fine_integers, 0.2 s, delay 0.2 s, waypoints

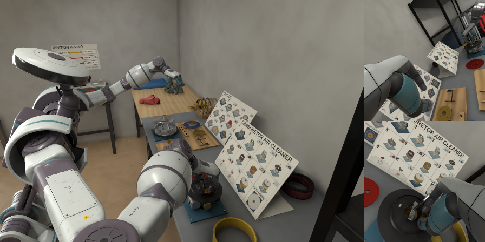R 609 -296 124, 4 -1 -100, 99 -10 5, 4, tips 22 40 153, 24 76 154, 9 54 82. L 748 447 309, 18 -34 -92, -44 81 -39, 12, tips 22 -35 153, 23 -81 155, 9 -54 92. Base. Camera 275 -925 774, 31 85 -43, 94 -35 -1
60932,-29597,12369,22977,20833,367,398,2235,4029,15284,2367,7581,15423,898,5353,8168,74821,44684,30877,-7384,28955,-5888,1216,2163,-3477,15279,2343,-8058,15454,887,-5408,9244,0,0,0

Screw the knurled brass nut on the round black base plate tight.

60869,-30238,12458,23102,20707,431,0,2517,7294,13981,2965,4497,14121,897,5502,7912,74783,44594,30859,-7430,28979,-5823,1179,2177,-3502,15279,2315,-8085,15454,885,-5436,9235,-11,-32,-1
